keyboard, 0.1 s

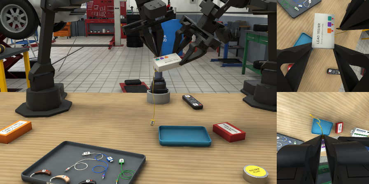R 54 115 774, 30 95 1, 92 -29 28, 4. L 118 128 758, -53 84 13, -38 -37 85, 43. Camera 374, 0 29 96, 100 0 0

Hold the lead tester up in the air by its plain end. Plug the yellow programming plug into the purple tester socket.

R> x4 L> x10
